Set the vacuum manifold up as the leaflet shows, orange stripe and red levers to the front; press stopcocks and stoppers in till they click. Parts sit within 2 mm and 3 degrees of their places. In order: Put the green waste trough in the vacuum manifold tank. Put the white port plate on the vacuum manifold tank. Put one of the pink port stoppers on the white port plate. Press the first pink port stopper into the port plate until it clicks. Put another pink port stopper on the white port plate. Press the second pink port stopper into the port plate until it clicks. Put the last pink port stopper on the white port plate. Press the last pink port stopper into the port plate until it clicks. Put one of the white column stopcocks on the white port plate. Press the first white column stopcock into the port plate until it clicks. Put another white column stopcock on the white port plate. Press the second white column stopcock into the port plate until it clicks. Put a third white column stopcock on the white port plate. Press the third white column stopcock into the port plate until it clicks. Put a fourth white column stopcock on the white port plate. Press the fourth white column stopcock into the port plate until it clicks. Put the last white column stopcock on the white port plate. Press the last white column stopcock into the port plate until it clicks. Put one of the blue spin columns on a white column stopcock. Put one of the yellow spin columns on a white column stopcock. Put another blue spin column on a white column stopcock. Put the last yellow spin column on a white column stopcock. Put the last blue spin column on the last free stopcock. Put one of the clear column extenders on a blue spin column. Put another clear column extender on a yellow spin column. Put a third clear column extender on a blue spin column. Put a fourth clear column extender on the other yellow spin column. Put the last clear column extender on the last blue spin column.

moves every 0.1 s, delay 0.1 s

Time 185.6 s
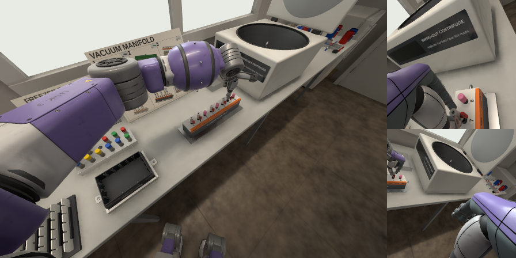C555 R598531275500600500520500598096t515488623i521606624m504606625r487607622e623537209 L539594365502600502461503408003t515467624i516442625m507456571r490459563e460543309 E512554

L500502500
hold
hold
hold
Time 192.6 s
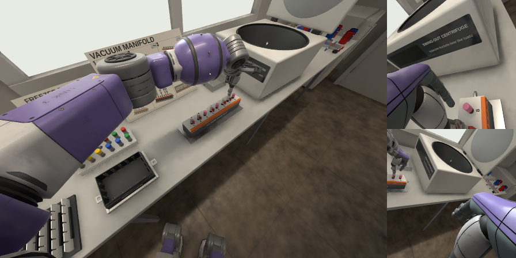C555 R598532275500600500520500598096t515488623i521606624m504606625r487607622e623538209 L541592369500600501461501408013t515473624i515434625m506457574r490460566e466540309 E512554

L500511501
L500514501
L499517500
hold
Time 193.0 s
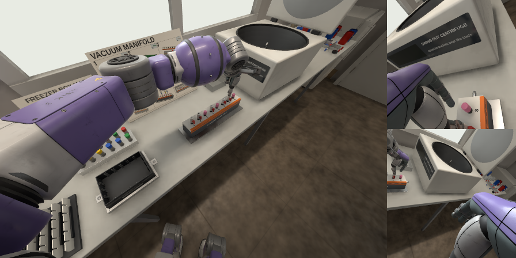C555 R598532275500600500520500598096t515488623i521606624m504606625r487607622e623538209 L542592370501600500461501408013t514473624i515434625m506457574r490460566e467541309 E512554

L499515500
L499508501500500501500
L499500501t502500501
L499493501
L500487501
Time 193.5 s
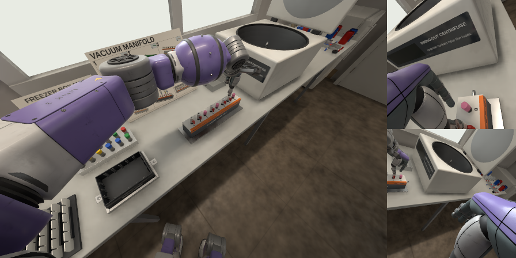C555 R598532275500600500520500598096t515488623i521606624m504606625r487607622e622538209 L541592369500600499461499408013t515473624i515434625m506457574r490460566e466540309 E512554

L500489500
Lt499500500
L500500500
hold
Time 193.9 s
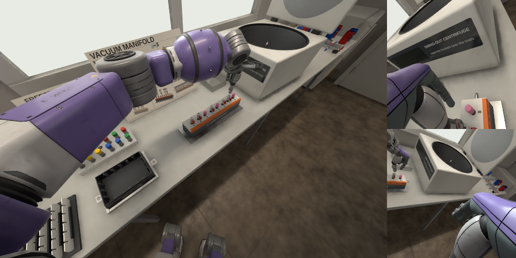C555 R598532275500600500520500598096t515488623i521606624m504606625r487607622e623538209 L541589370500600500461500408013t515473625i515434625m506457574r490460566e466539309 E512554

hold
Lt500504500i500494501m500500504
Lt500516502i501482502m499495522
Lt500529501i504470501m498473544
Lt500534498i506468498m499448545
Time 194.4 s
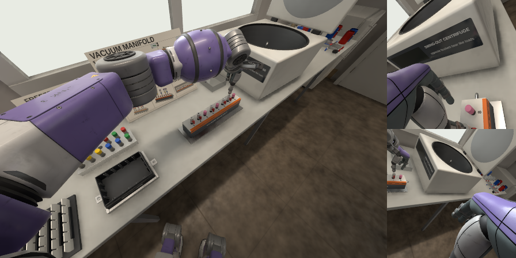C555 R598532275500600500520500598096t515488623i521606624m504606625r487607622e623538209 L541589369500600500461500408038t515487627i516416628m505452597r490460566e466539309 E512554

Lt500525497i504479497m499447529
Lt500514497i505489497m502460508
Lm502481500
hold
